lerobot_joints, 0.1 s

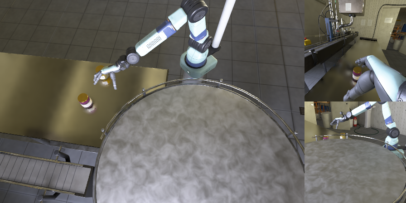R joints -13 23 -24 97 35 1 17, 689 -66 265, 56 27 -78, 66 -71 24, 96, tips 15 -12 123, 21 106 124, 4 106 125, -13 107 122, -28 104 102. Camera 766 580 1223, -22 -38 -90, -81 59 -5
{"j1.pos": -12.7, "j2.pos": 23.0, "j3.pos": -23.9, "j4.pos": 97.3, "j5.pos": 34.8, "j6.pos": 0.7, "j7.pos": 16.6, "grip.pos": 100, "thumb_x.pos": 15.0, "thumb_y.pos": -12.0, "thumb_z.pos": 123.1, "index_x.pos": 21.1, "index_y.pos": 105.7, "index_z.pos": 124.2, "middle_x.pos": 4.0, "middle_y.pos": 106.3, "middle_z.pos": 125.3, "ring_x.pos": -12.5, "ring_y.pos": 106.7, "ring_z.pos": 121.6, "little_x.pos": -28.1, "little_y.pos": 104.4, "little_z.pos": 102.2}

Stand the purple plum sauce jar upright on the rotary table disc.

{"j1.pos": 3.0, "j2.pos": 26.8, "j3.pos": -9.2, "j4.pos": 96.5, "j5.pos": 35.4, "j6.pos": -9.1, "j7.pos": 21.2, "grip.pos": 100, "thumb_x.pos": 14.9, "thumb_y.pos": -12.0, "thumb_z.pos": 123.1, "index_x.pos": 21.1, "index_y.pos": 105.6, "index_z.pos": 124.3, "middle_x.pos": 3.9, "middle_y.pos": 106.3, "middle_z.pos": 125.3, "ring_x.pos": -12.6, "ring_y.pos": 106.7, "ring_z.pos": 121.6, "little_x.pos": -28.2, "little_y.pos": 104.3, "little_z.pos": 102.2}
